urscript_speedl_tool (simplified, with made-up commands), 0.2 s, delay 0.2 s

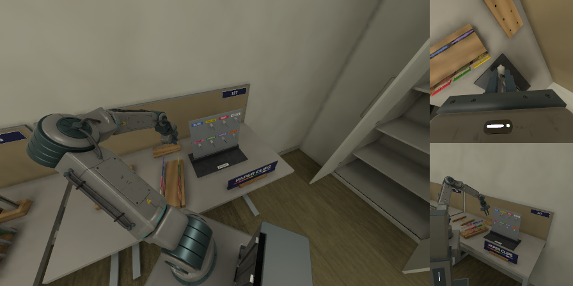R -232 566 627, 13 93 35, 18 -37 91, 14. Base. Head -69 43. Camera 787, 0 68 73, 100 0 0

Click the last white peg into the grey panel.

speedl(in_tool([-0.114, 0.001, -0.076, 0.08, 0.33, 0.69]), a=5)
rq_move(238)
set_base([0.000, 0.000, 0.00])
set_head([0.00, 0.00])
